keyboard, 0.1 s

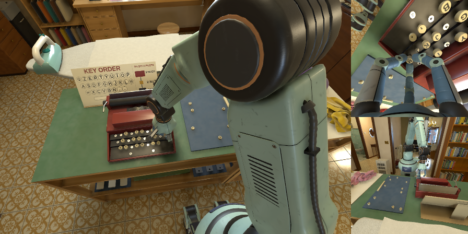R -44 627 332, -1 100 7, -43 -7 90, 13, tips 0 -14 146, 13 7 146, -12 7 147. Base. Head -8 56. Camera 1515, 0 83 56, 100 0 0

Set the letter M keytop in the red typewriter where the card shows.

> a1 f1 x13
